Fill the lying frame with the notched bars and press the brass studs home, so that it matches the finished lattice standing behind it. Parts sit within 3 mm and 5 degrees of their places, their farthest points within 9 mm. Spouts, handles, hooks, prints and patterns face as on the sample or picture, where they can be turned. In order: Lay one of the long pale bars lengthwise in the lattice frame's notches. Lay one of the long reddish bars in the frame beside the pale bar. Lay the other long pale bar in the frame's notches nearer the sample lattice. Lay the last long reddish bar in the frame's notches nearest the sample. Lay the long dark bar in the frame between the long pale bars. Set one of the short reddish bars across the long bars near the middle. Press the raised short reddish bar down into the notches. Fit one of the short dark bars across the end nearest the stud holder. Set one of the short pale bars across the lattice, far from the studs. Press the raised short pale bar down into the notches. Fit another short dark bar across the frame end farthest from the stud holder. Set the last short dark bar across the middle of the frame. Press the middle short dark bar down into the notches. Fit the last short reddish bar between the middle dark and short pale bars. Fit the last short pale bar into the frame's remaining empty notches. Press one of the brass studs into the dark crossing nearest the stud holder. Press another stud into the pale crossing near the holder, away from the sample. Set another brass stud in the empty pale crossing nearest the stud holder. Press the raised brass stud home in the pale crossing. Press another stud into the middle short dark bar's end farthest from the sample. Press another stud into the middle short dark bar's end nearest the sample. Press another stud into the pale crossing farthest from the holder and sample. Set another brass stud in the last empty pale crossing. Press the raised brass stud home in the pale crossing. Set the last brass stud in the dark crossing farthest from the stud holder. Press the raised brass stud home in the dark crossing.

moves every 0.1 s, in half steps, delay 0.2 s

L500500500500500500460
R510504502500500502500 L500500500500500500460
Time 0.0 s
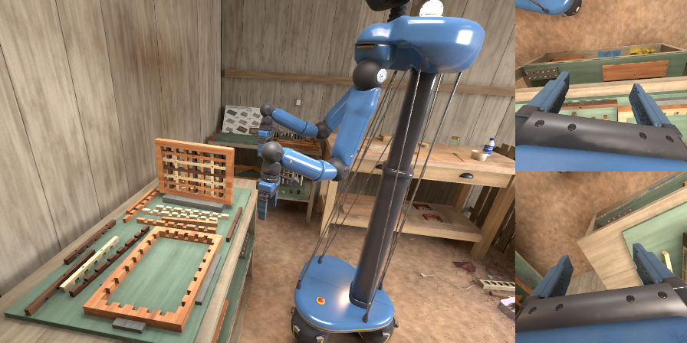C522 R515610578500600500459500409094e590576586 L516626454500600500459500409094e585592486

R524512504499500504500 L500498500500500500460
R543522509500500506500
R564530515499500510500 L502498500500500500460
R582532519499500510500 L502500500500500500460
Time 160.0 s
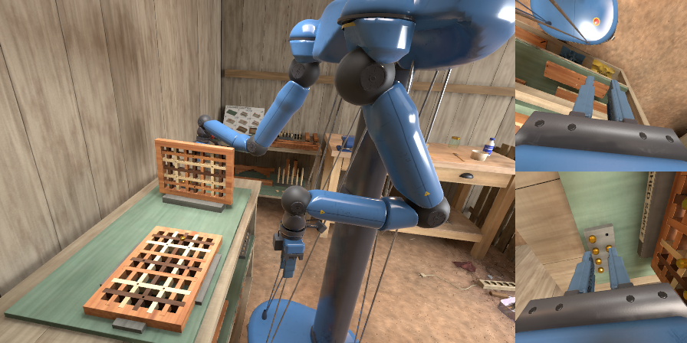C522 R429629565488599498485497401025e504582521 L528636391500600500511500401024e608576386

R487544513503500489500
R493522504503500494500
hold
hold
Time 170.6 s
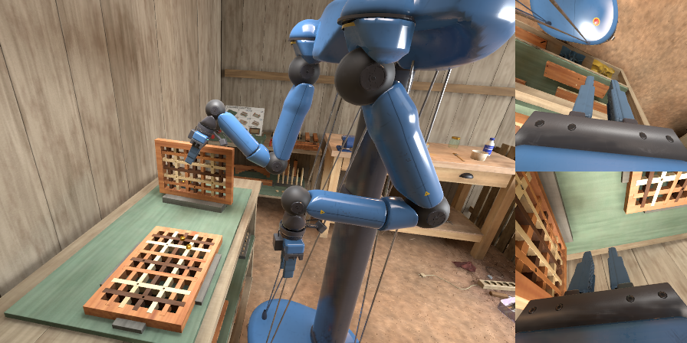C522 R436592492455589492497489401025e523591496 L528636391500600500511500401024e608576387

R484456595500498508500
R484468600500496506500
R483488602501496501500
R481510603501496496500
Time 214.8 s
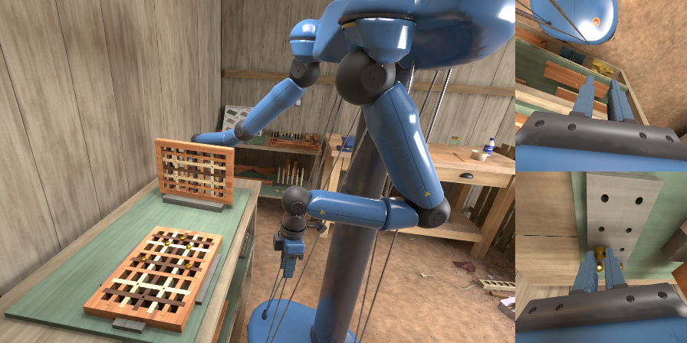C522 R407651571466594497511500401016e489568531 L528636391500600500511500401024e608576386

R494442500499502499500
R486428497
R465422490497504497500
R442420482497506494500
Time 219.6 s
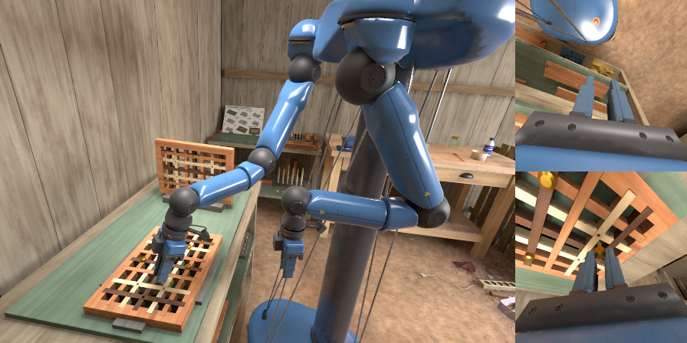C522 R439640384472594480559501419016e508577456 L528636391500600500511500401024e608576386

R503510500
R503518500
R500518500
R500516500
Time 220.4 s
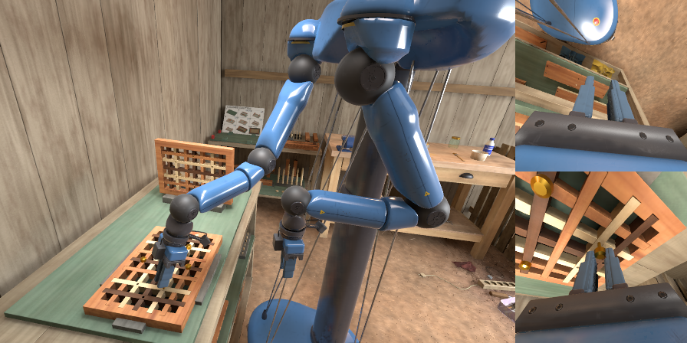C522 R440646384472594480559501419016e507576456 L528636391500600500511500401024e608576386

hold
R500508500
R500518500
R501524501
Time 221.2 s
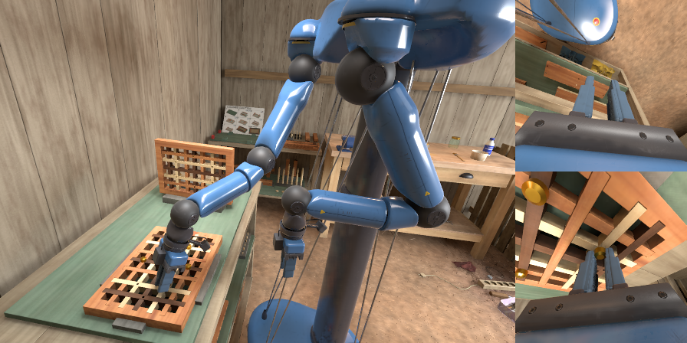C522 R439650385471594480558501419016e506575455 L528636391500600500511500401024e608576386

R503532500501500496500
hold
hold
R503524500500500497510
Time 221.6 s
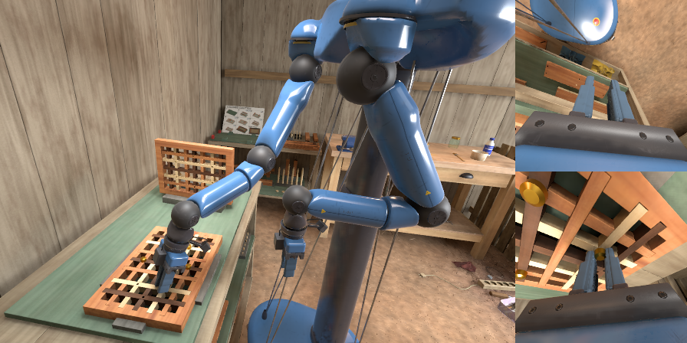C522 R439650385471594480558501419016e506575454 L528636391499600500511500401024e608576386

R503518500500500497509
R503512500
R503506500
hold
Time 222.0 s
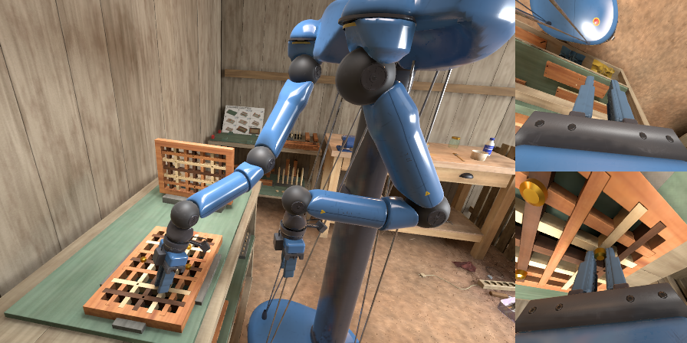C522 R439650384472594480558500419024e506575455 L528636391500600500511500401024e608576386

R504502499
R503486500
R501466504
R499444518500504503500
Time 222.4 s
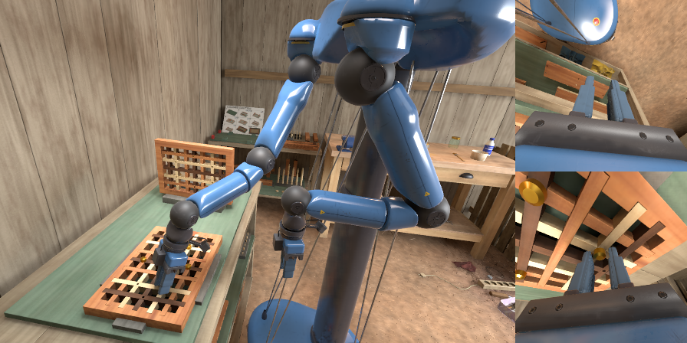C522 R440650384472594480558500419025e506576455 L528636391500600500511500401024e608576386

R497432540499508507500
R498428564497510508500
R498430583499510507500
R496436592497508506500
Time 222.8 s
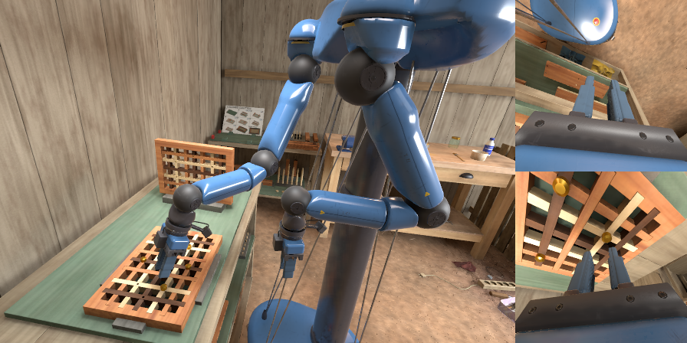C522 R439637390469593480555501417025e510580460 L528636390500600500511500401024e608576386

R494442596497508506500
R494446599499508504500
R494448599500506506500
R493452600500506506500
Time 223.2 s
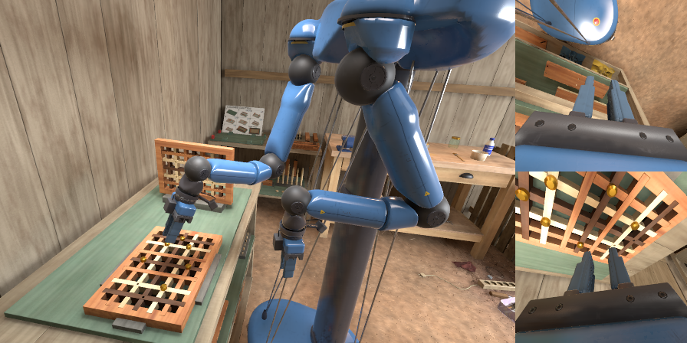C522 R439623410463591480550501413025e517587473 L528636391500600500511500401024e608576387

R493454600499506504500
R493454603499508504500
R491456605499508504500
R490458603499506504500
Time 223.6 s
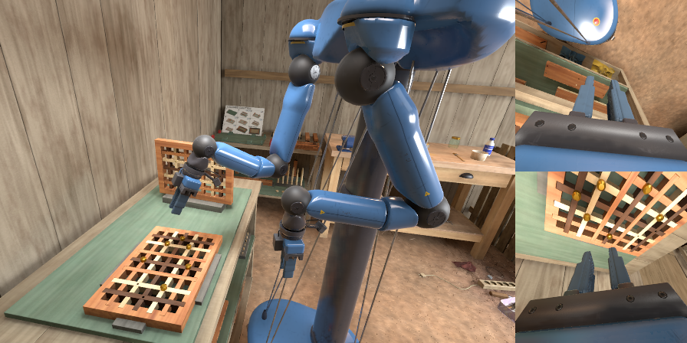C522 R437613432459589480546502411025e523590483 L528636391500600500511500401024e608576387

R490458603500506506500
R490456603500506506500
R491456602499506504500
R491454602497508506500
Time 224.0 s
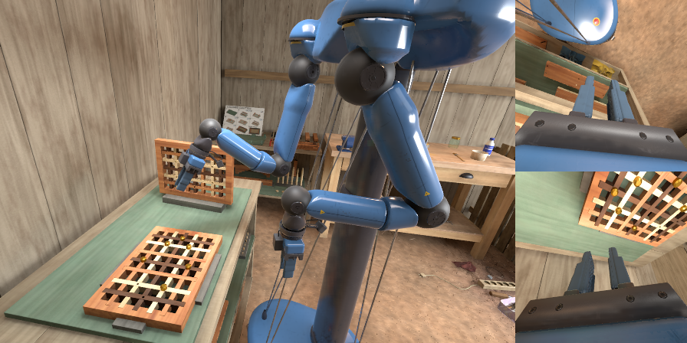C522 R436603455455587481542502409025e526592490 L528636391500600500511500401024e608576387

R493452600497508506500
R494450599499506504500
R493450600499506504500
R491450599499508504500
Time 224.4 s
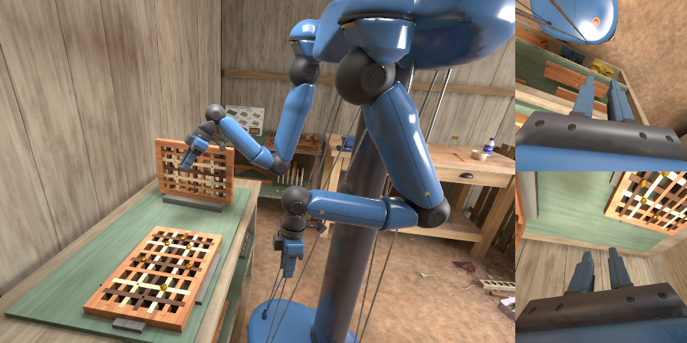C522 R434593477451585481537501407025e526592494 L528636391500600500511500401024e608576387

R491452599497508503500
R490458600497506503500
R489464605497506503500
R484474606497508503500
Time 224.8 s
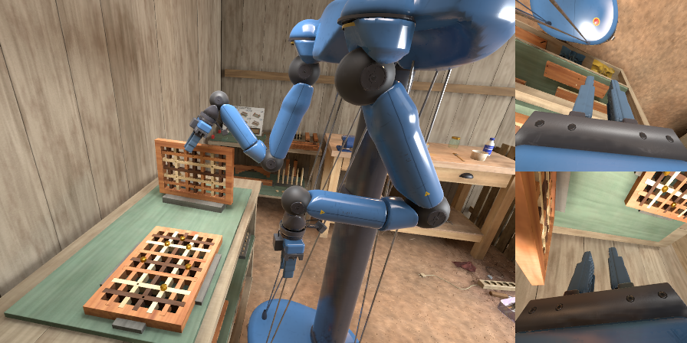C522 R432582499447583482533500406025e519591499 L528636391500600500511500401024e608576387

R480488607497508503500
R476506606499508501500
R473522603499508499500
R467540595499508499500
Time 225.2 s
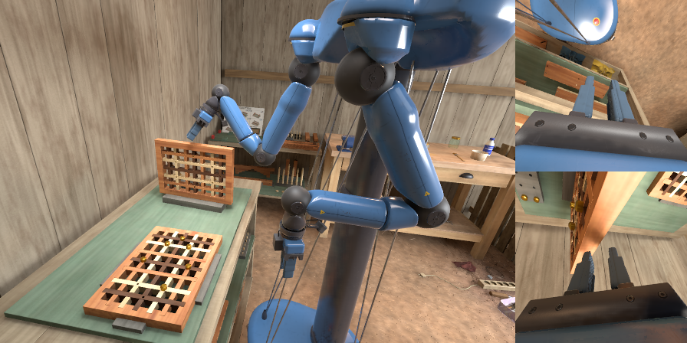C522 R429577522445581482528498404025e512588508 L528636391500600500511500401024e608576387

R463556585500508497500
R460570573500508497500
R459580564503508497500
R458588554503506497500
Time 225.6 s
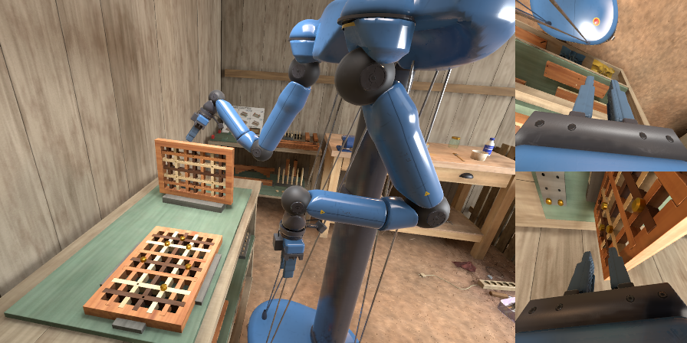C522 R421587542445582484523496403025e509585516 L528636391500600500511500401024e608576387

R458592542503506497500
R456596535503506497500
R456598530504506496500
R455598525504508496500
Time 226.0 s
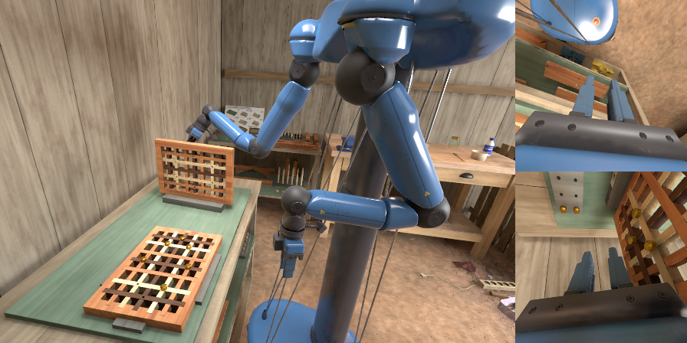C522 R412607554447584487518497402025e507583519 L528636391500600500511500401024e608576386

R455598525504506496500
R458596523504506496500
R460588520504506496500
R469568514
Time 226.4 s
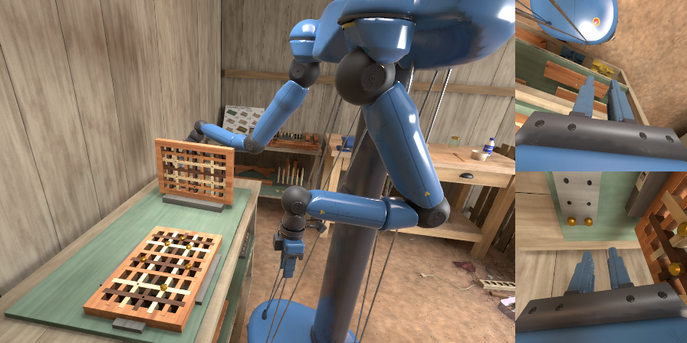C522 R402628561449586491514498401025e501580522 L528636391500600500511500401024e608576386

R477544508504502499500
R489522503
R497506497
R500500497
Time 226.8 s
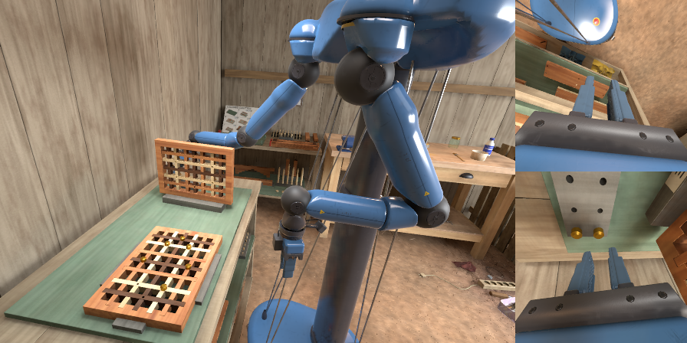C522 R396641564451587494511500401025e493573526 L528636391500600500511500401024e608576386

hold
R501502499
R501512499
R500522497500502500500
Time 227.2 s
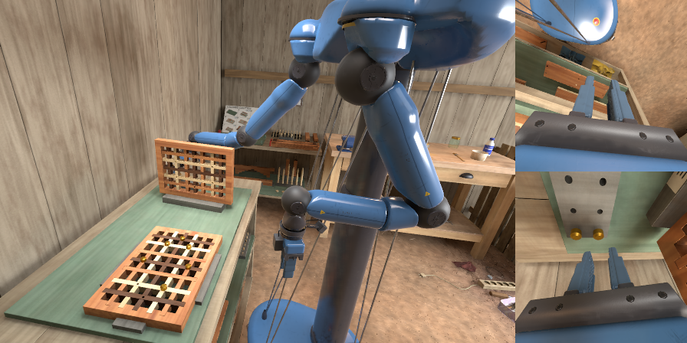C522 R396641564450587495511500401025e492573526 L528636391500600500511500401024e608576386

R499528499
R500530500
R501526501
R501520501
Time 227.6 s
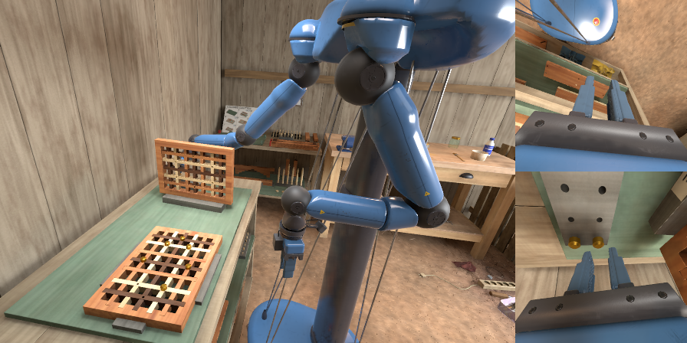C522 R396647563450587495510500401025e491572527 L528636391500600500511500401024e608576386

R500512500
hold
hold
R501498499500500500475
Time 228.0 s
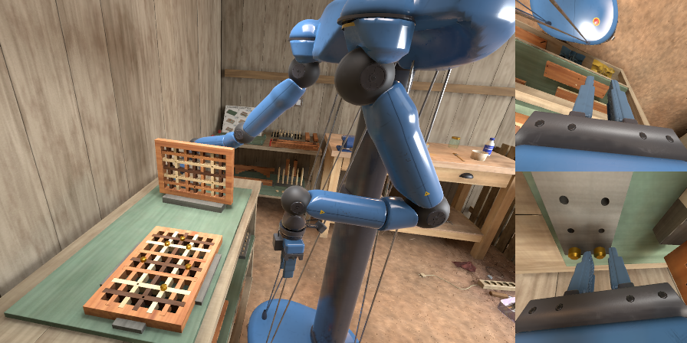C522 R396650563450587495510500401025e489570528 L528636391500600500511500401024e608576386

R501500499
hold
hold
R499500501
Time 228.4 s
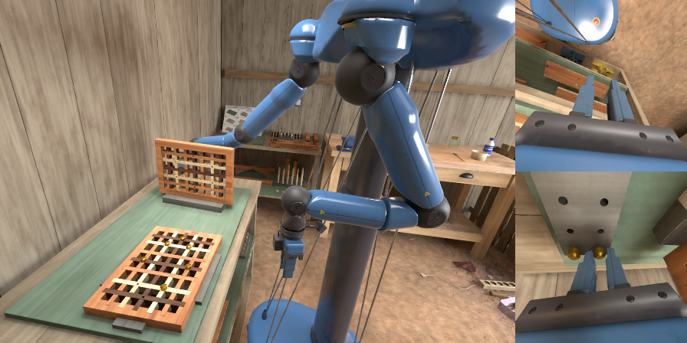C522 R397650563450587495510500401017e489570528 L528636391500600500511500401024e608576386

hold
R500500500
hold
hold
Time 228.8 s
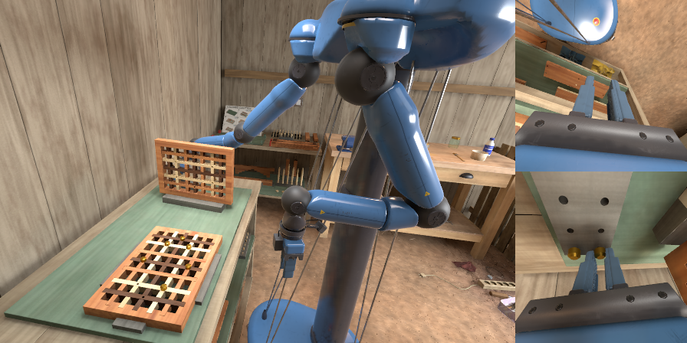C522 R396650563450587495510500401016e489570528 L528636391500600500511500401024e608576386

hold
hold
R500502500
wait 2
R500484500
R500464500
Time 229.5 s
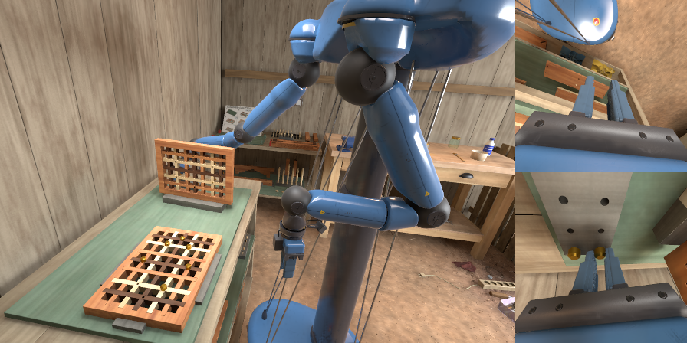C522 R396650563450587495510500401016e489570528 L528636391500600500511500401024e608576386

R501444499499498501500
R506430497497496506500
R514414492497494508500
R521402484497492508500
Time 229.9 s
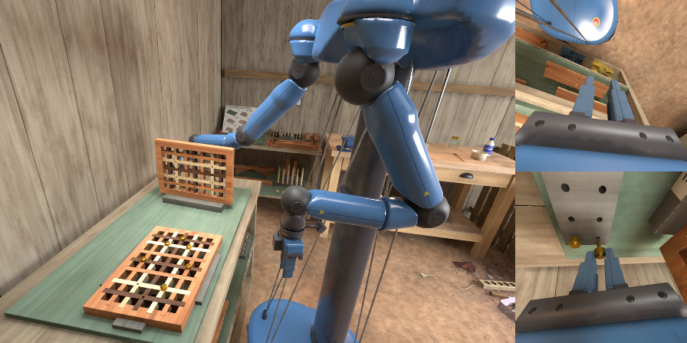C522 R396644563450587495511500401016e492573526 L528636391500600500511500401024e608576386

R528400480497492508500
R533400476497492508500
R534402472499494507500
R533402468499494507500
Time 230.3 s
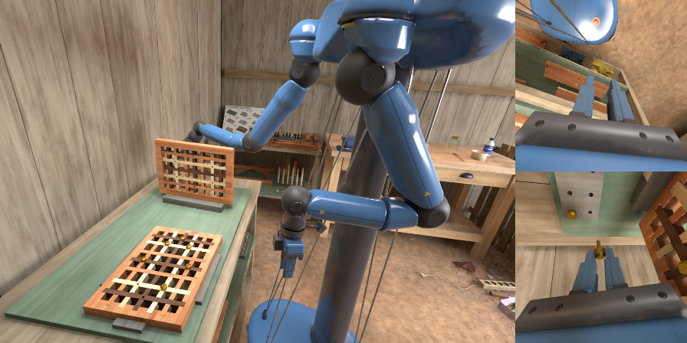C522 R401623560445583491515499401016e500579523 L528636391500600500511500401024e608576386

R533404462499494507500
R534408458500494506500
R534412449500494506500
R533416442499494504500
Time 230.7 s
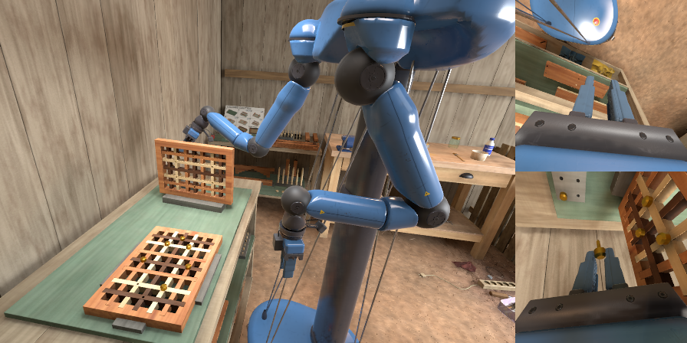C522 R409602554441580488520500402016e506583520 L528636391500600500511500401024e608576386

R533422434499494504500
R531430424500494506500
R528440415500494506500
R526450410501492504500
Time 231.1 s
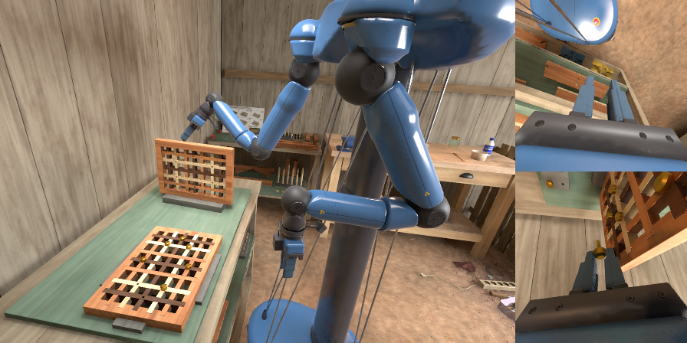C522 R416583541439578486523501403016e508585516 L528636391500600500511500401024e608576386

R524464402501492501500
R521476397501494501500
R516492394501494501500
R513506394501492501500
